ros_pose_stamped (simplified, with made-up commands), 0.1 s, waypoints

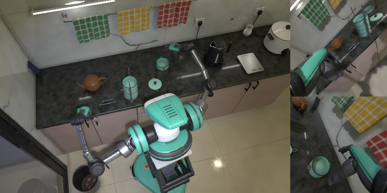R 677 -345 1043, 29 8 -95, 75 59 28, 96, tips 15 -12 123, 23 106 124, 6 106 125, -10 40 66, -22 39 59. L 357 446 1105, 9 -3 -100, -92 39 -9, 25, tips 15 -27 124, 24 -67 126, 6 -66 125, -10 -40 66, -22 -39 60. Base. Camera -447 374 2518, 48 -21 -85, -41 -91 -1
right_pose: {position: {x: 0.6770, y: -0.3453, z: 1.0431}, orientation: {x: 0.439, y: 0.885, z: 0.103, w: 0.114}}
right_gripper: {position: 0.0960}
right_thumb: {thumb_x: 0.0151, thumb_y: -0.0123, thumb_z: 0.1230}
right_index: {index_x: 0.0233, index_y: 0.1056, index_z: 0.1243}
right_middle: {middle_x: 0.0059, middle_y: 0.1063, middle_z: 0.1253}
right_ring: {ring_x: -0.0098, ring_y: 0.0404, ring_z: 0.0662}
right_little: {little_x: -0.0216, little_y: 0.0386, little_z: 0.0595}
left_pose: {position: {x: 0.3568, y: 0.4462, z: 1.1051}, orientation: {x: -0.551, y: 0.833, z: -0.037, w: 0.027}}
left_gripper: {position: 0.0245}
left_thumb: {thumb_x: 0.0149, thumb_y: -0.0269, thumb_z: 0.1243}
left_index: {index_x: 0.0236, index_y: -0.0665, index_z: 0.1257}
left_middle: {middle_x: 0.0064, middle_y: -0.0664, middle_z: 0.1254}
left_ring: {ring_x: -0.0101, ring_y: -0.0399, ring_z: 0.0659}
left_little: {little_x: -0.0216, little_y: -0.0387, little_z: 0.0598}
base: {forward: 0.0000, left: 0.0000, turn_left: 0.000}

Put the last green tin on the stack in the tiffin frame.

right_pose: {position: {x: 0.6763, y: -0.3431, z: 1.0400}, orientation: {x: 0.451, y: 0.882, z: 0.105, w: 0.088}}
right_thumb: {thumb_x: 0.0149, thumb_y: -0.0120, thumb_z: 0.1231}
right_index: {index_x: 0.0231, index_y: 0.1056, index_z: 0.1242}
right_ring: {ring_x: -0.0098, ring_y: 0.0406, ring_z: 0.0662}
right_little: {little_x: -0.0214, little_y: 0.0386, little_z: 0.0594}
left_pose: {position: {x: 0.3567, y: 0.4462, z: 1.1050}, orientation: {x: -0.546, y: 0.836, z: -0.040, w: 0.028}}
left_gripper: {position: 0.0244}
left_thumb: {thumb_x: 0.0150, thumb_y: -0.0270, thumb_z: 0.1243}
left_middle: {middle_x: 0.0064, middle_y: -0.0660, middle_z: 0.1255}
left_ring: {ring_x: -0.0102, ring_y: -0.0399, ring_z: 0.0658}
left_little: {little_x: -0.0214, little_y: -0.0387, little_z: 0.0598}
base: {forward: -0.0002, left: -0.0004, turn_left: 0.001}
